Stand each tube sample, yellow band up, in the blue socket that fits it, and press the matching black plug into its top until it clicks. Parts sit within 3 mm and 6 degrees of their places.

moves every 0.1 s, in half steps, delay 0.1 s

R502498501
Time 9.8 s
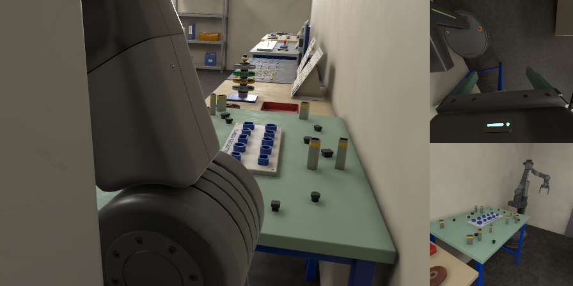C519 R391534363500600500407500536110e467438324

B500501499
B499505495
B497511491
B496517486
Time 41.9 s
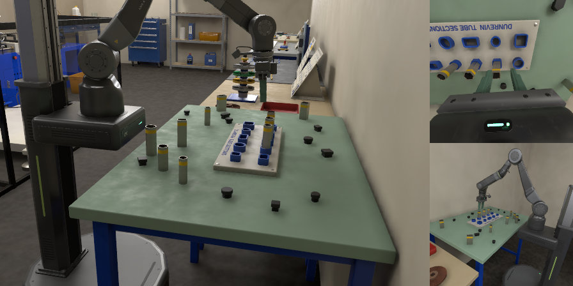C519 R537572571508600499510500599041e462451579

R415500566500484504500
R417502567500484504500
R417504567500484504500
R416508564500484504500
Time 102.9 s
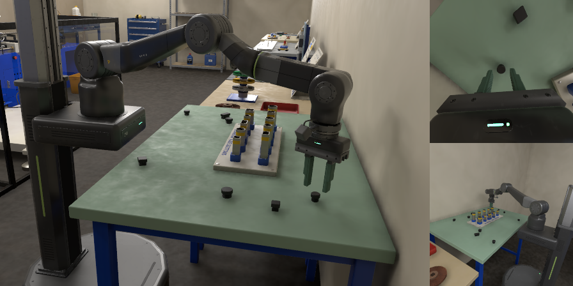C519 R562598455500600500425500566038e495516515

hold
hold
R497518501
R497536501
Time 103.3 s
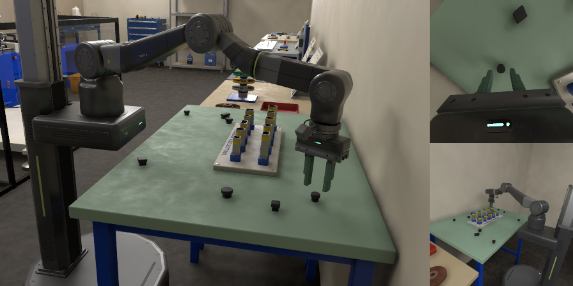C519 R562600455500600500425500566038e495517515

R499528502500502500500
R499506502
hold
R497498503
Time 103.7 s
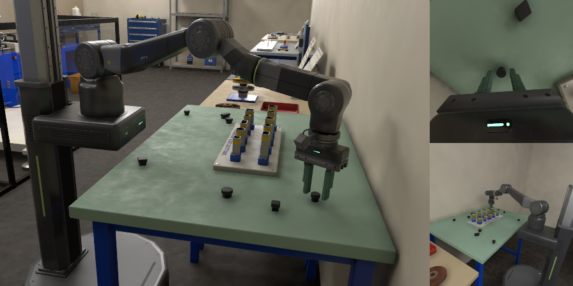C519 R562603455500600500425500567038e495519515

hold
hold
R499498502500500500462
hold
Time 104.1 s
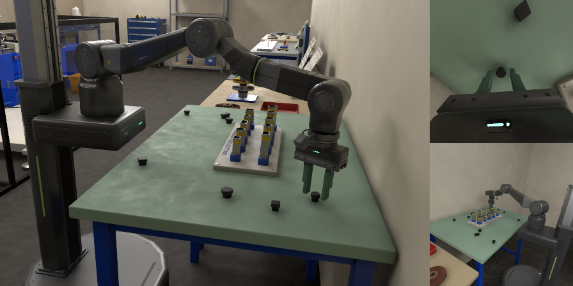C519 R562604455500600500425500567038e495519515

hold
hold
hold
hold
R499494504
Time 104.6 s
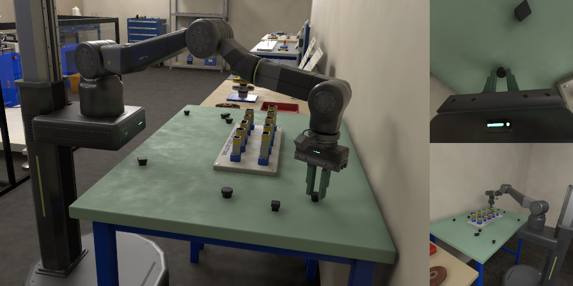C519 R562604455500600500425500567020e495519515

R496476509
R493454519
R487436540
R481430561
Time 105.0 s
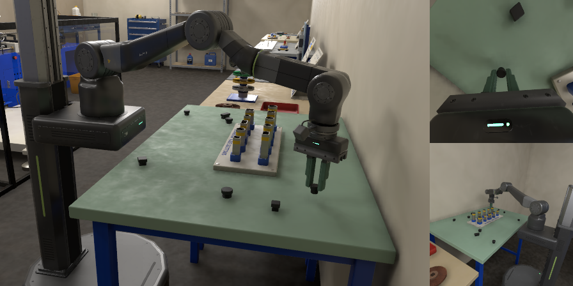C519 R560596459500600500426500567020e494509518

R476428579
R473432588
R471442594
R469450597
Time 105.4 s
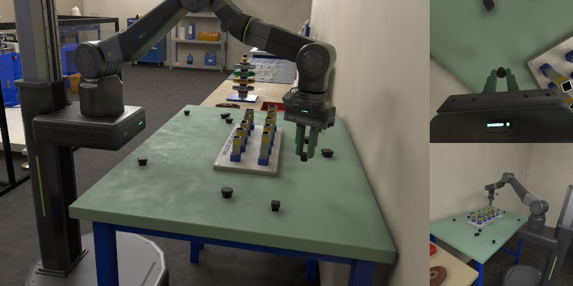C519 R556583474500600500425500567020e489491526

R470458602
R468464606
R468472608
R468478608
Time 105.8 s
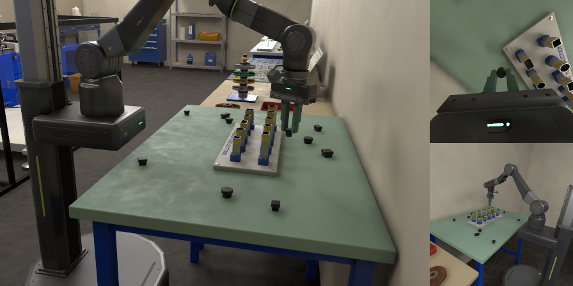C519 R549575496500600500425500567020e482473539

R468484608
R468488608
R468492608
R468494608
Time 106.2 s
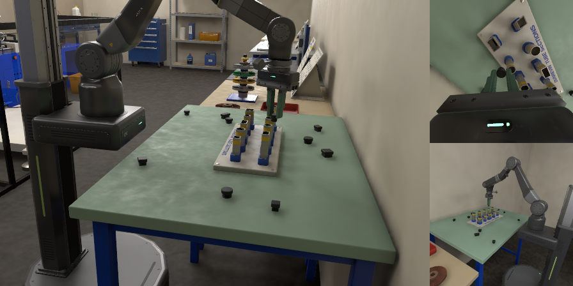C519 R542572522500600500425500567020e473460555

R468498608
R468500608
R468506608
R468510606
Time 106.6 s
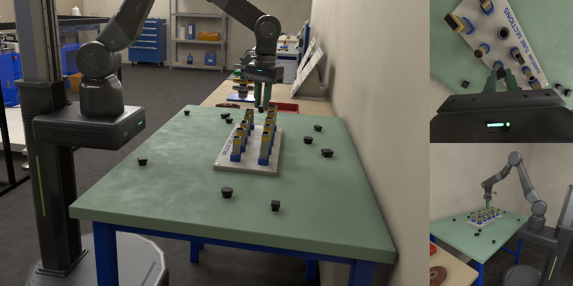C519 R536572542500600500425500567020e468455563

R469516599
R473522588
R480526565
R486524544
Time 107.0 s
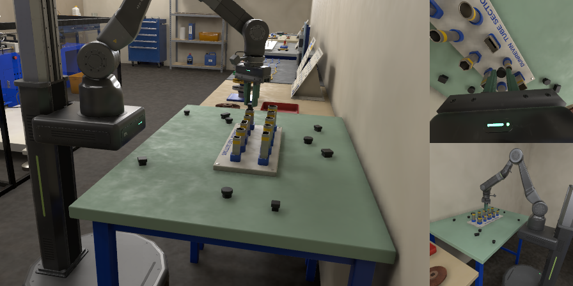C519 R530577564500600500425500567020e465453575

R490514520
R495504507
hold
hold
hold
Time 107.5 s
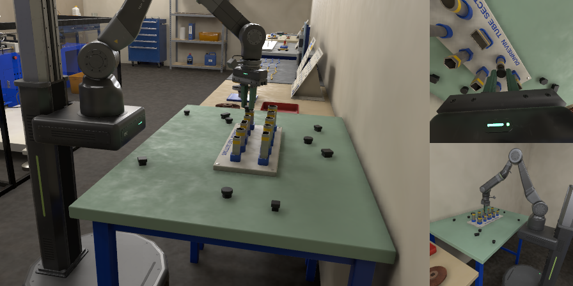C519 R529579566500600500425500567020e466453576

hold
R498500495
hold
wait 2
R498508499
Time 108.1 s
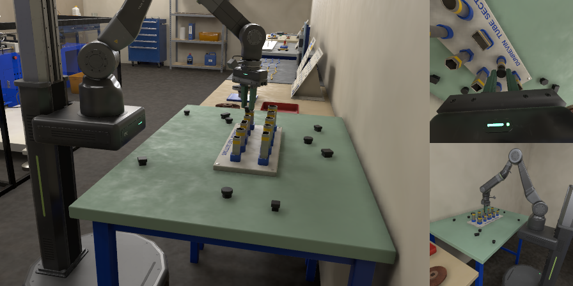C519 R529579566500600500425500567020e466454576

R498516499
R498518499
R498516499
R498518499
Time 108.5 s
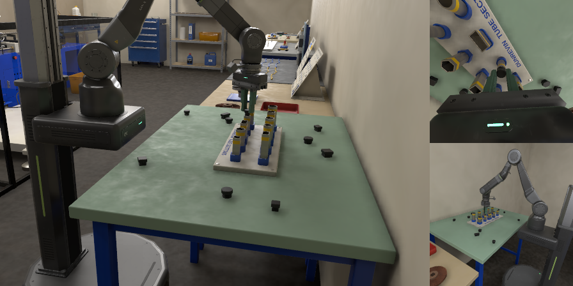C519 R529583566500600500425500567020e468455576

R498520499
R498516499
R498514499
R498516499
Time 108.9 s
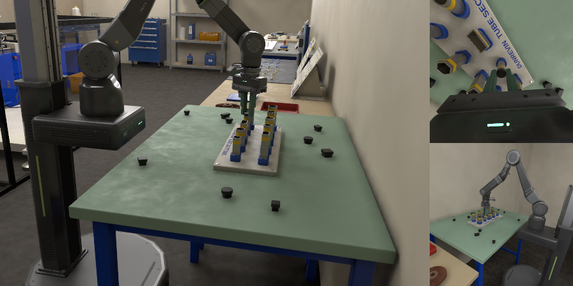C519 R529585566500600500425500567020e470456576

R498512499
R498500499
R498486499
R498484499
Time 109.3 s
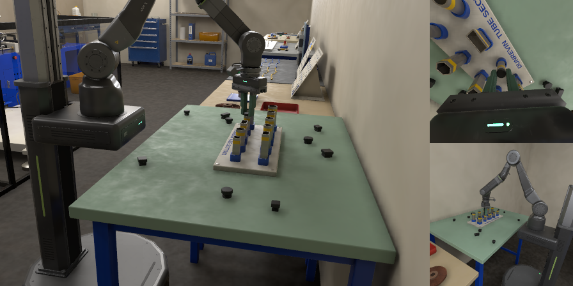C519 R529585566500600500425500567020e469456576

hold
hold
R498496499
R498498499
R498506499
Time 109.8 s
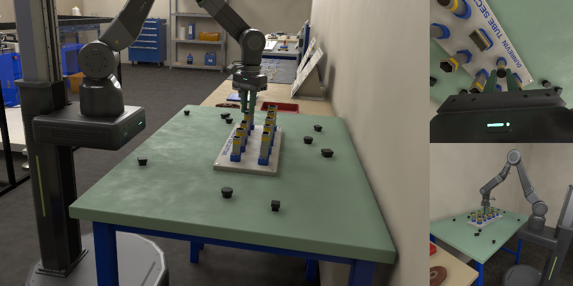C519 R529583566500600500425500567020e468455576

R498512499
R498508499
hold
hold
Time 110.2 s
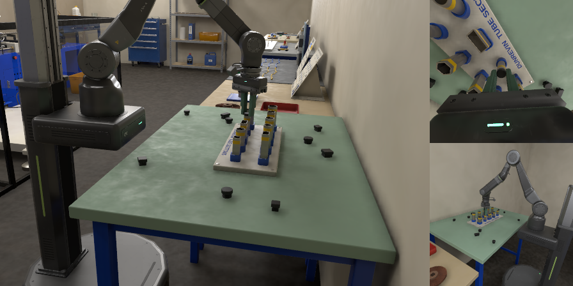C519 R529585566500600500425500567020e470456576

R498498499500500500523
hold
hold
hold
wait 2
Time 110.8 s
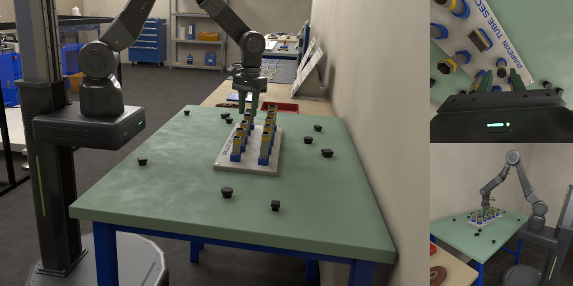C519 R529585566500600500425500567043e470456576

R497488503
R495468507
R490460526
R482470558500502500500
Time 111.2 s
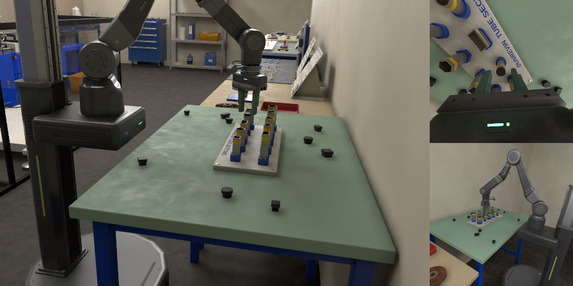C519 R529581567500600500425500567043e466454577

R477484583
R473494594500502500500
R471504598500502500500
R471512598
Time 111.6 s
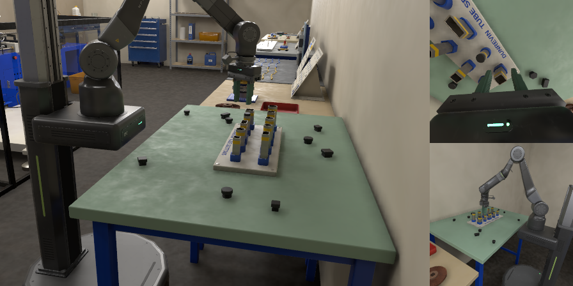C519 R525578582500600500426500567043e462452584

R472526596502502501500
R474540591503504499500
R477552577
R481562561500502500500
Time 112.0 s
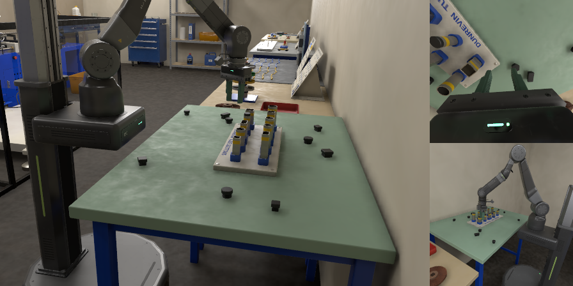C519 R519584603500600500428500569043e461453595

R486562544
R490552526
R494532511
R497512501
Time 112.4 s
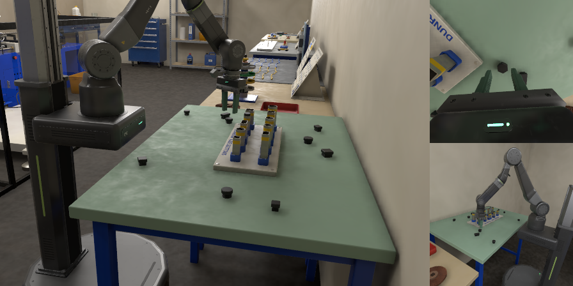C519 R516598614500600499428500570043e467461605

hold
hold
R498518499
R496536499
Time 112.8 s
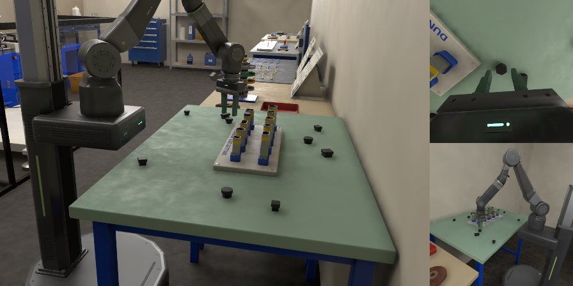C519 R516598614500600500428500570043e467461605

R497528497
R499508497
hold
hold
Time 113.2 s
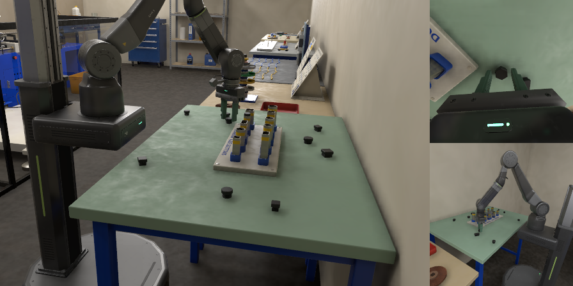C519 R516604614500600500428500570043e470465607

R498498499500502500460
R498498499500502500460
R496498499501500498460
hold
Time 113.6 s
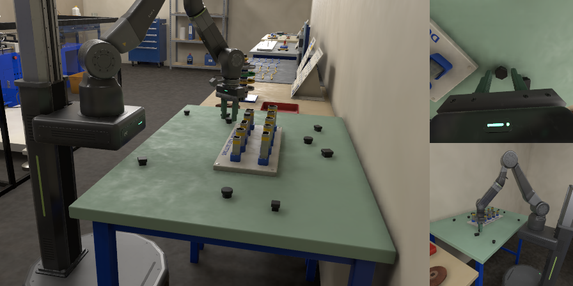C519 R516604614500600500429500570035e470465607

R499498497500500500473
hold
R500486496
R499466491
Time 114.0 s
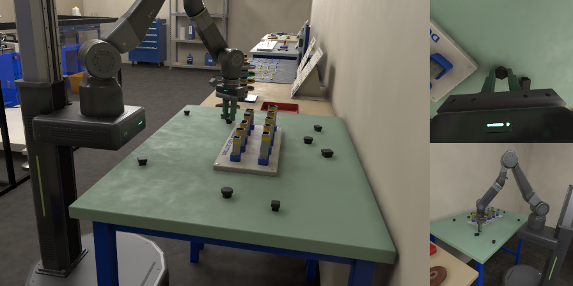C519 R516603614500600500429500570026e470464607

R506442479500506500500
R512426462500512500500
R519418445500514500500
R524420432500516500500
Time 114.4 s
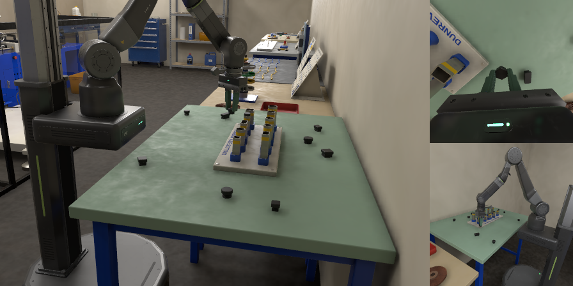C519 R518591608500600500433500574026e465458601

R530428421500518500500
R533438412500518500500
R534450406500518500500
R535460402498516499500
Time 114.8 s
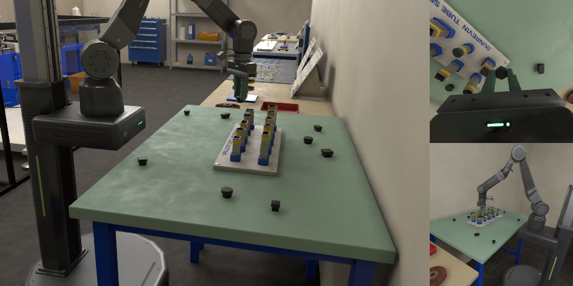C519 R525576591500600501443499582026e460452588

R538470399498516499500
R539480397500518500500
R540488395500518500500
R538494395498518499500
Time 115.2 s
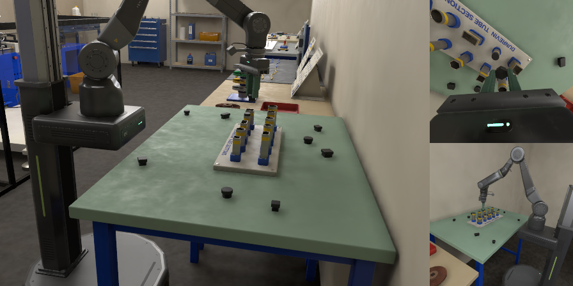C519 R534570569500600501454499589026e462451578

R537502398498516499500
R534510406498516499500
R529516423500514500500
R519520445500510500500
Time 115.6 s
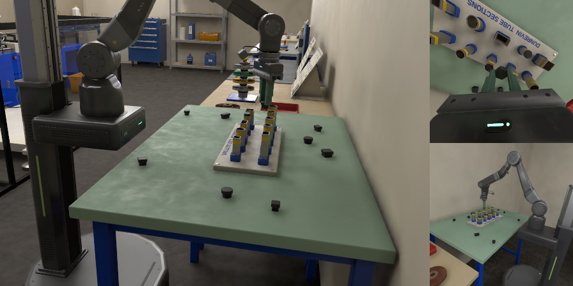C519 R543572546500600501466499594026e471457566

R510516468498506499500
R503506486
hold
hold
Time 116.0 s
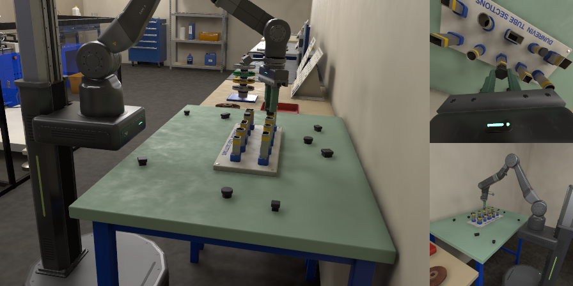C519 R544574542500600500469500595026e474459564

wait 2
R499508502
R499516502
R497518501
R498514499
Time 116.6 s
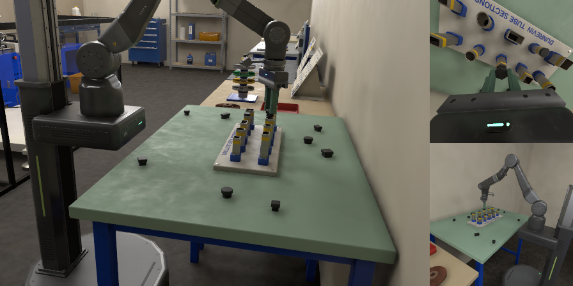C519 R544576542500600500469500595026e475460564

R498516499
R498520499
R497518501
R497516501
